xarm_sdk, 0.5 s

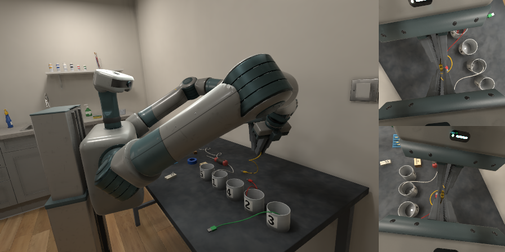R 632 -110 165, 5 56 -83, 100 -9 0, 10. L 635 -77 168, -1 -13 -99, -100 10 0, 9. Base. Camera 133 -792 488, 27 94 -23, 95 -29 -8
right.set_servo_cartesian([631.9, -110.2, 165.4, 179.9, -34.0, 84.7])
right.set_gripper_position(65)
left.set_servo_cartesian([635.1, -77.3, 168.4, 180.0, -7.7, -95.6])
left.set_gripper_position(56)
base.move(0.0, 0.0, 0.0)

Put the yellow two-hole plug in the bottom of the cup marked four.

right.set_servo_cartesian([632.3, -110.2, 165.5, 179.8, -33.9, 84.6])
right.set_gripper_position(0)
left.set_servo_cartesian([635.3, -77.3, 168.4, 180.0, -7.7, -95.7])
left.set_gripper_position(130)
base.move(0.0, -0.1, 0.0)
